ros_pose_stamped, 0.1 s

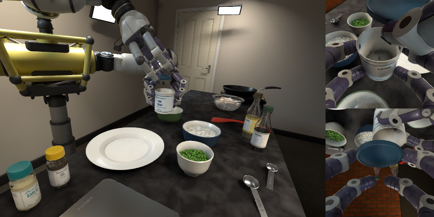R 791 313 275, 46 42 -78, -67 74 0, 84, tips 30 -55 235, 29 55 235, -29 22 228, -29 -22 228. L 763 343 156, 70 -52 -50, -60 -80 0, 75, tips 30 49 234, 29 -51 234, -29 -43 233, -29 42 233. Camera 1274 -78 337, -73 60 -33, 61 79 6
right_pose: {position: {x: 0.7906, y: 0.3131, z: 0.2749}, orientation: {x: -0.341, y: 0.879, z: 0.121, w: 0.310}}
right_gripper: {position: 0.0842}
right_thumb: {thumb_x: 0.0297, thumb_y: -0.0550, thumb_z: 0.2346}
right_index: {index_x: 0.0295, index_y: 0.0549, index_z: 0.2348}
right_middle: {middle_x: -0.0295, middle_y: 0.0215, middle_z: 0.2282}
right_ring: {ring_x: -0.0295, ring_y: -0.0216, ring_z: 0.2283}
left_pose: {position: {x: 0.7630, y: 0.3429, z: 0.1558}, orientation: {x: 0.823, y: -0.272, z: 0.474, w: 0.157}}
left_gripper: {position: 0.0747}
left_thumb: {thumb_x: 0.0300, thumb_y: 0.0493, thumb_z: 0.2341}
left_index: {index_x: 0.0295, index_y: -0.0509, index_z: 0.2342}
left_middle: {middle_x: -0.0295, middle_y: -0.0425, middle_z: 0.2330}
left_ring: {ring_x: -0.0295, ring_y: 0.0424, ring_z: 0.2329}

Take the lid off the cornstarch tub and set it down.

right_pose: {position: {x: 0.7899, y: 0.3002, z: 0.2828}, orientation: {x: -0.388, y: 0.856, z: 0.147, w: 0.309}}
right_gripper: {position: 0.0692}
right_thumb: {thumb_x: 0.0296, thumb_y: -0.0292, thumb_z: 0.2294}
right_index: {index_x: 0.0295, index_y: 0.0196, index_z: 0.2266}
right_middle: {middle_x: -0.0295, middle_y: 0.0219, middle_z: 0.2283}
right_ring: {ring_x: -0.0295, ring_y: -0.0219, ring_z: 0.2285}
left_pose: {position: {x: 0.7813, y: 0.3775, z: 0.1555}, orientation: {x: 0.813, y: -0.297, z: 0.469, w: 0.172}}
left_gripper: {position: 0.0594}
left_thumb: {thumb_x: 0.0299, thumb_y: 0.0267, thumb_z: 0.2289}
left_index: {index_x: 0.0295, index_y: -0.0189, index_z: 0.2262}
left_middle: {middle_x: -0.0295, middle_y: -0.0195, middle_z: 0.2270}
left_ring: {ring_x: -0.0295, ring_y: 0.0204, ring_z: 0.2269}
